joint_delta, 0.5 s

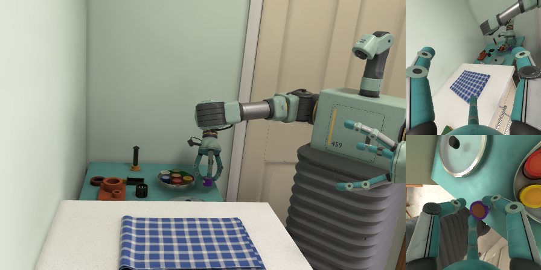R joints 88 21 111 126 -29 -140 41, 259 -443 873, 42 39 -82, -60 -56 -57, 37, tips 0 -24 145, 26 13 146, -24 12 146. L joints 55 47 -29 105 -70 72 -154, 476 117 1184, 5 -100 -8, -100 -4 -3, 142, tips 0 82 147, 71 -41 147, -71 -41 147. Torso joints 347. Base. Camera 1366 373 1455, -75 -59 -29, -63 77 9

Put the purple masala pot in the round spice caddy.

R572569477520496563596486t500500500i494499498m505500498 L500500500499500500499500 B500500500
